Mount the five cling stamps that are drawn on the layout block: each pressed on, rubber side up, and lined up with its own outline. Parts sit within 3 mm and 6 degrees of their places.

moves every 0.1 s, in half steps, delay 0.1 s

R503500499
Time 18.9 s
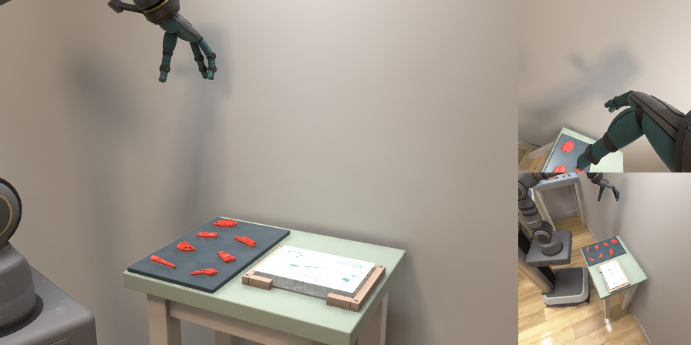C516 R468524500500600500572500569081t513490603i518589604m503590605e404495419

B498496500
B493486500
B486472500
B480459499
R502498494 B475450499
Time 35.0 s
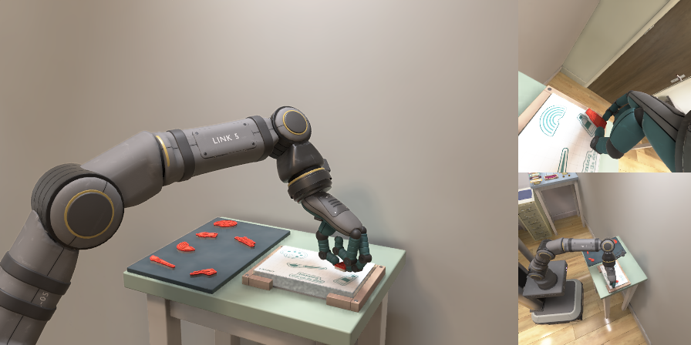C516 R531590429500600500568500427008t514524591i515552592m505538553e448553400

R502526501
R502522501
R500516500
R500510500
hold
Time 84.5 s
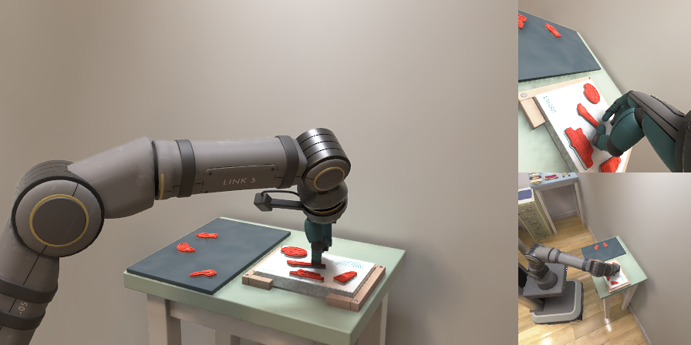C516 R523591442501600500524500597000t514530590i515548592m505537562e447549387

R452502511t500502500i500495499
R463508509t500502500i500495499
R477516506t500503500
R492524502t500504500
R497528501t500504500
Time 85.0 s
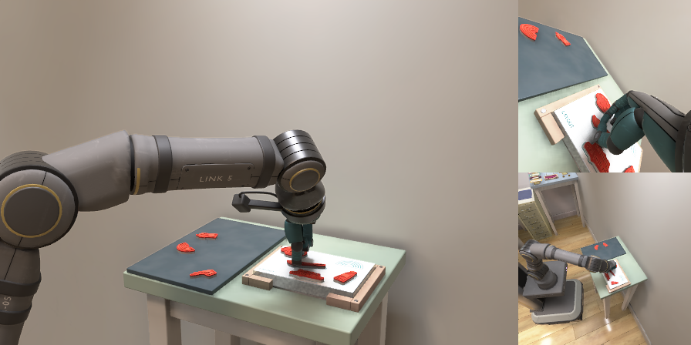C516 R517592443501600500524500597000t514533590i516543591m505537562e441547386

R500526500t501502499i501497499
Rt502509495i502491495m500500498
Rt503515490i503485490m500500497
Rt503517488i503483488
Rm500500497
Rt503517489m500500497
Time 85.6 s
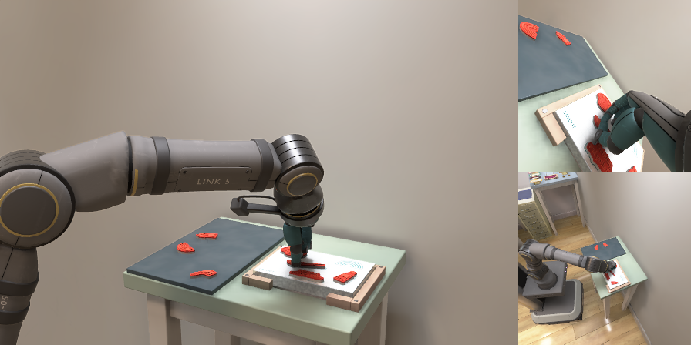C516 R517593443501600501524499597000t515535589i517543589m505537559e441547386

R499518497i503484489
R498502499m500500497
R504486498
R523486494m500500498
R544490489m500500498
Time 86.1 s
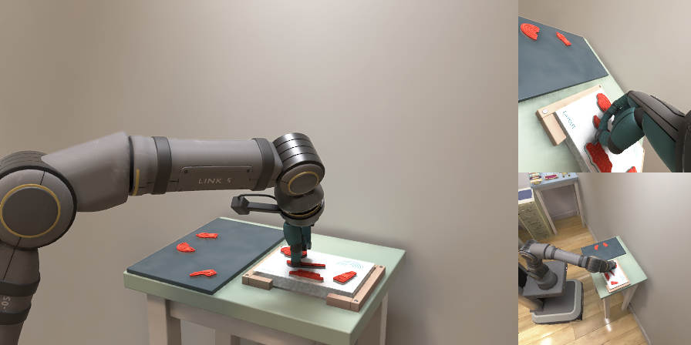C516 R517592443500600500523500597000t515535590i516542590m505537555e442547386

R544500489t504518487i504483487
R532512492m500501498
R515522496
R506526499t504519487i504483486
R503524499
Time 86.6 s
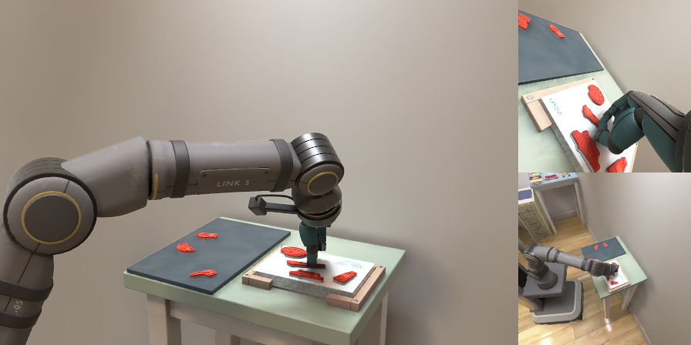C516 R522592442501600500524500597000t514534590i516542591m506538553e446549387

hold
R503524499
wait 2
R503504499i504484487
R503486499t502510494i502493494m500499502
R495476504499496502500t498493502i498511501m500498506
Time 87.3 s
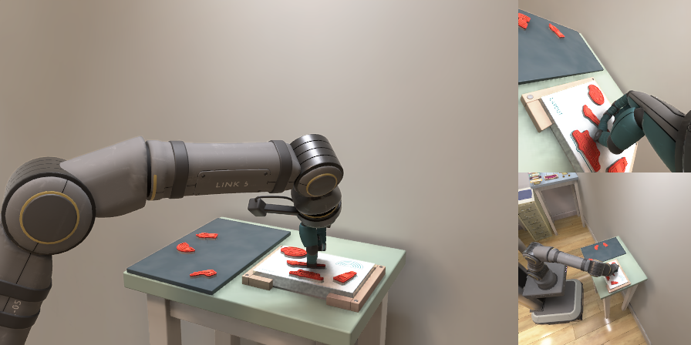C516 R522592442501600500524500597000t514534590i516542590m506538553e447549387

R484468509500492500500t498480502i497522501m500499507
R460464519500482500500t497477502i497525501
R441468530500474500500
R417470540500464500500t500490499i499509500m500500503
R399474550500456500500
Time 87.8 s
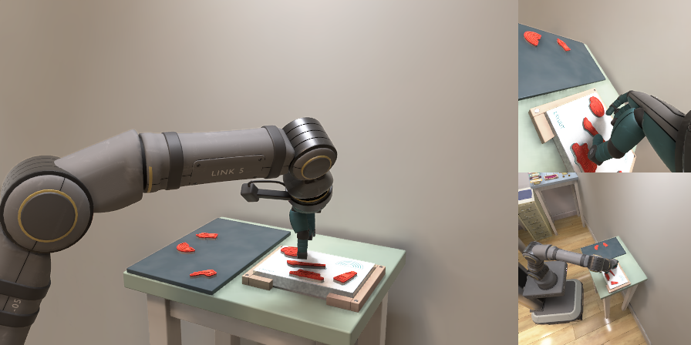C516 R513586446501600500510500600028t512512591i513567591m506536561e444548387

R388482555500452500500
R380488559500448500500
R380496559499448502500
R379504558499448502500
R379512561499448502500
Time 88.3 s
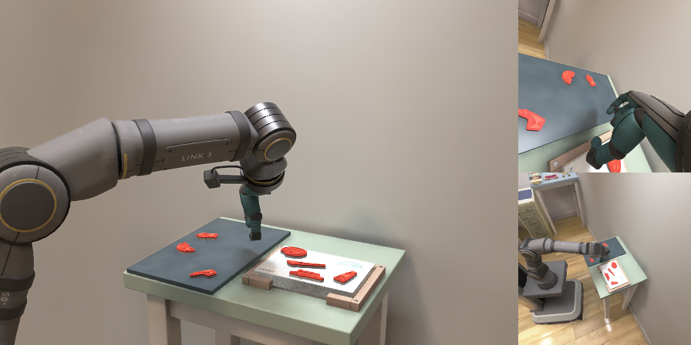C516 R494585456501600500480500598030t513510591i513568592m506536562e437546387

R380520559500448500500
R391524554502452501500
R403528548502458501500
R426530534501468503500
R449528526500478500500
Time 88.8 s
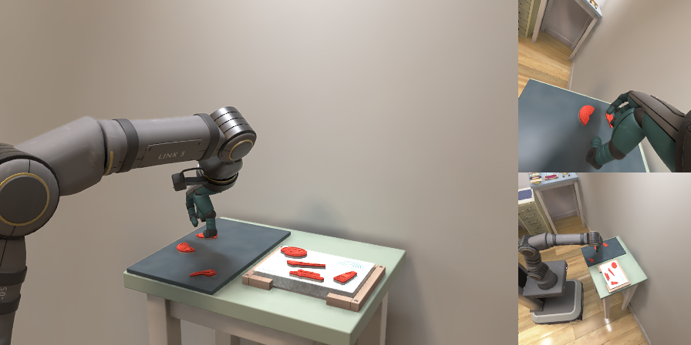C516 R472589467500600500451500587030t513510591i513568592m506536562e434545388

R471520514
R486512507500494500500
hold
hold
hold
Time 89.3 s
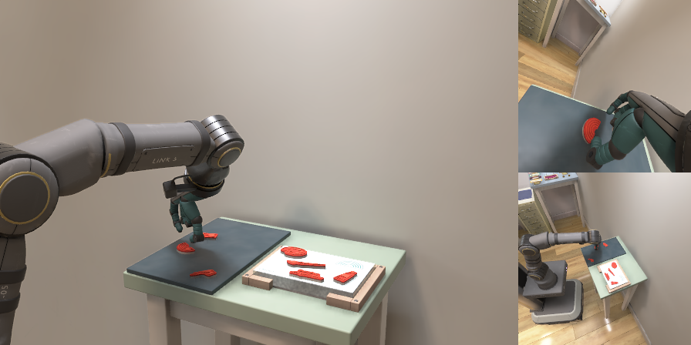C516 R470592468500600500448500585030t513510591i513568592m506536562e434545389

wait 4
R503504495500504500500
R504510493499506502500
R506514492
R503518495
R502520497500502500500
R501522498
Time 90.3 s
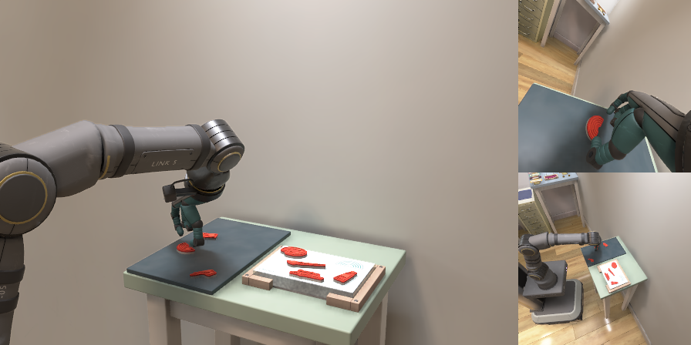C516 R470594467500600500450500587030t513510591i513568592m506536562e433545388

R500520500
R500518500
hold
hold
hold
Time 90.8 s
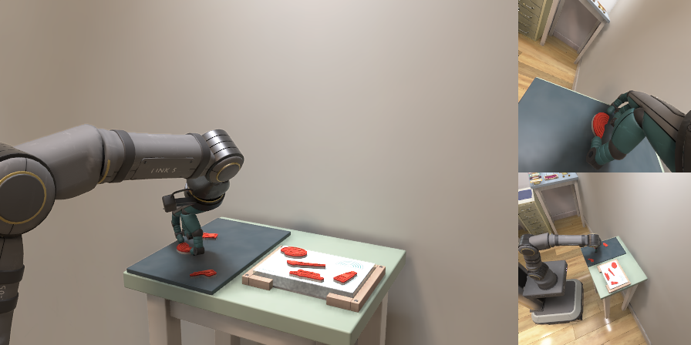C516 R470597467500600500450500587030t513510591i513568591m506536562e433545388

hold
Rt501506500i501495500
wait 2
Rt500501500i500499500
Rt500502499i500499499m500500498
Rm500500497
Rt500503499i500497499
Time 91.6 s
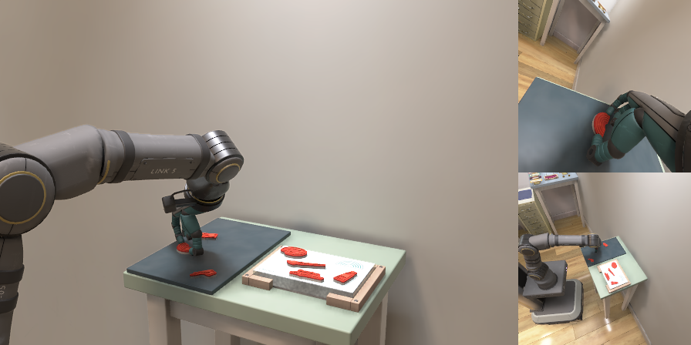C516 R470597467500600500450500587024t513514590i514565591m506536560e433545388

Ri500498500m500500497
Rt500502500
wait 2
R502498501
R502496501
hold
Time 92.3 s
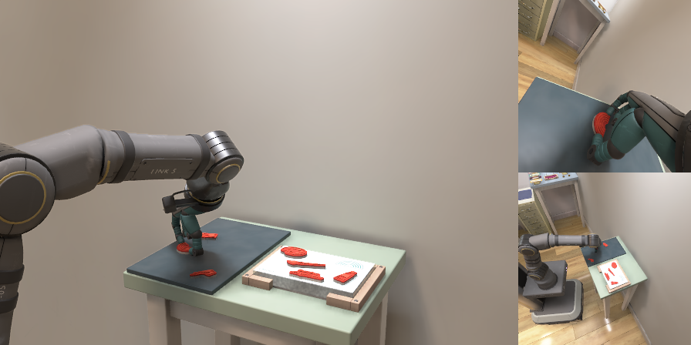C516 R470597467500600500450500587024t513514591i513564591m506536558e433545388

R504494501
R506496502
R508496503
hold
hold
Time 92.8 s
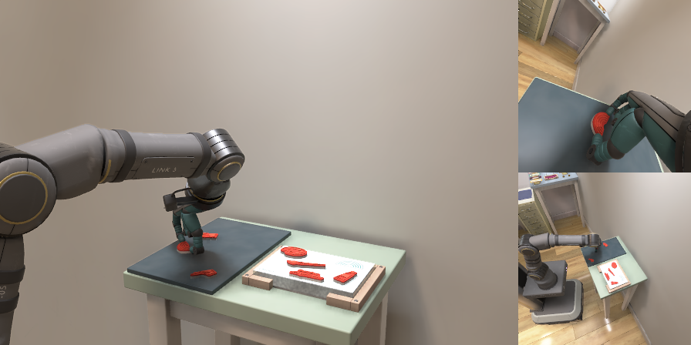C516 R471596467500600500450500587024t513514591i513564591m506536558e434545389

hold
hold
R503498502
R505498503
R506496502
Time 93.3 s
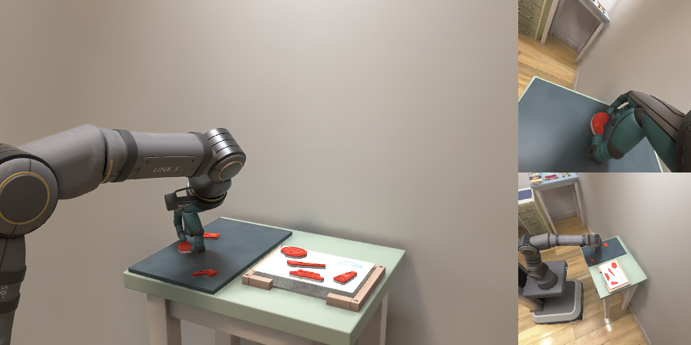C516 R471596467500600500450500587024t513514591i513564591m506536558e434545389

R506496502
R506494502m500500501
R508492503i500499500
R506488502
R506484502m500500501
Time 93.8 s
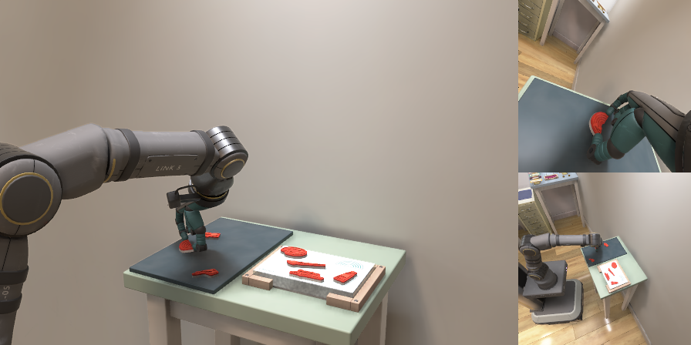C516 R472595468500600500450500587023t513515591i513564591m506536558e435545389

R502480501
R502478501
R500482500
hold
hold
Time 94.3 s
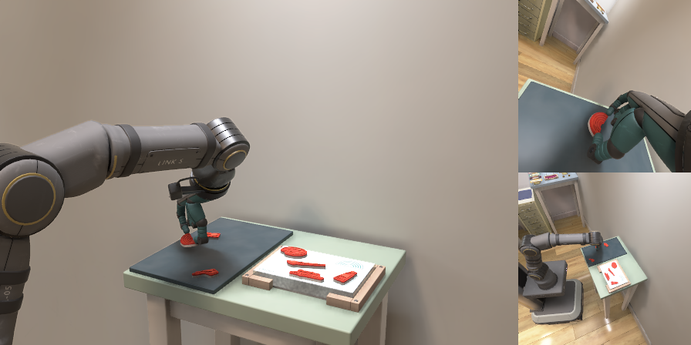C516 R472592468500600500450500587023t513515590i513564591m506536559e435545389

hold
hold
R507494497500506500500
R513488495500514500500
R528482490500530500500
R542478485500546500500
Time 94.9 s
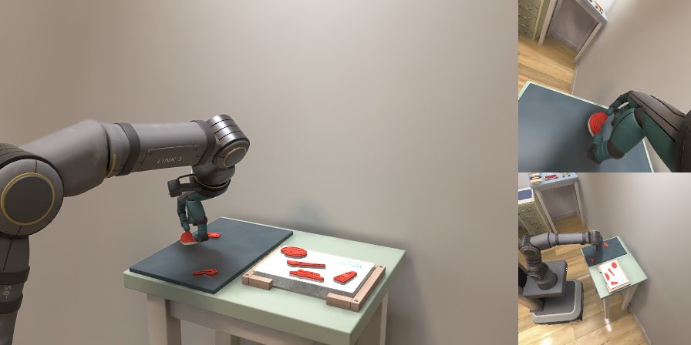C516 R473591468500600500453500588023t513515590i513564591m506536559e434545389

R556476478500564500500m500500501
R567476473500576500500
R573478470500586500500
R577480468500590500500t501501500i500499500
R580484467501592498500
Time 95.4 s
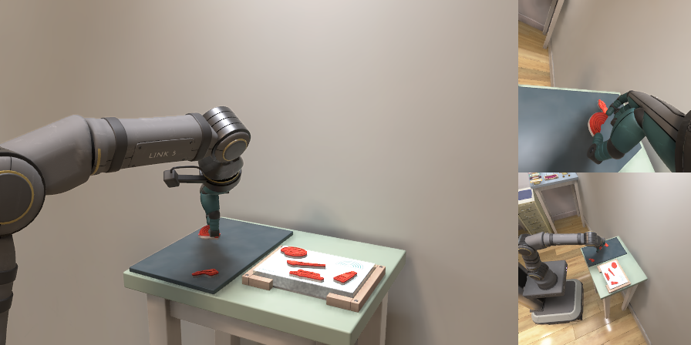C516 R485586463500600499501501600023t513515590i513564591m505536560e430544385

R580486467501592498500
R580488467501592498500
R580490467501592498500
R580494467501592498500
R580496467501592498500
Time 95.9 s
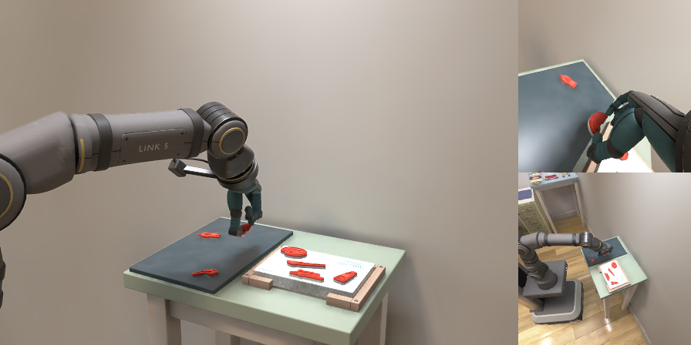C516 R500584457500600499557501582022t514515591i513564591m505536560e428543384

R579498469501594498500i500498500
R581500470501594498500t500501500
R581502470501594498500
R582504468501594498500t500502500
R582506468501594498500t500501500m500500502
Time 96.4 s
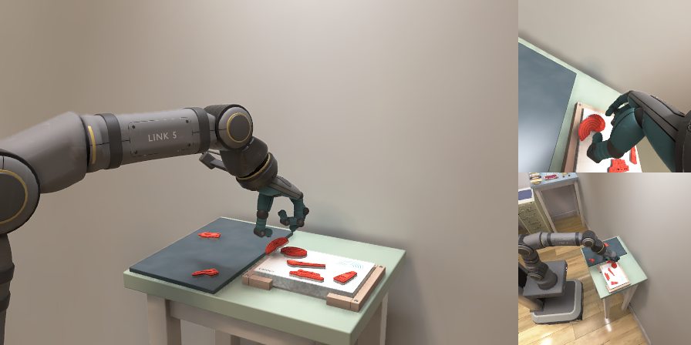C516 R515585451500600500593501536021t514516591i514562591m505536560e433544388

R580506467501594498500
R580508467501594498500i500501500m500500502
R579510469501592498500t500499500e573544557
R572510472498584499500
R564512473498574499500
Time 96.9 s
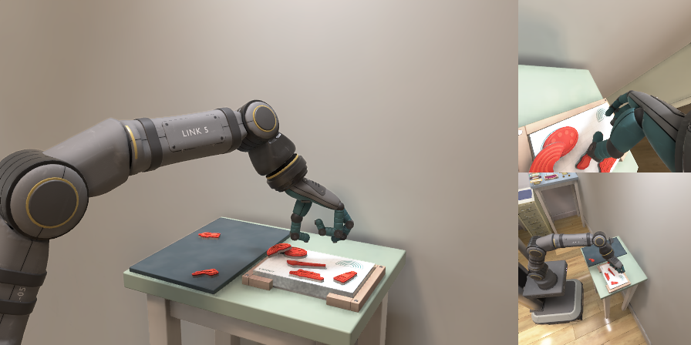C516 R529586445500600500598500478021t514516591i514563591m505536562e445551397

R548510479498556499500
R533510486501540498500
R520506492501524498500
hold
R504502498
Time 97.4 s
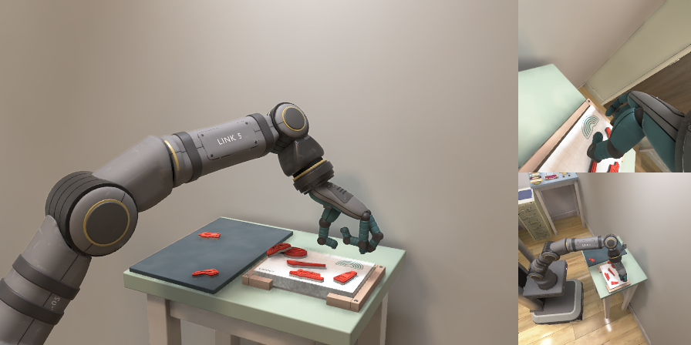C516 R536588442500600500588500452021t514516591i514563591m505536562e452558404

hold
hold
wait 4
R499496502500494500500t500501500i500499500
R496492502500486500500t500505499i501495499m500500499
R489490505500470500500t500502500i500498500m499500500
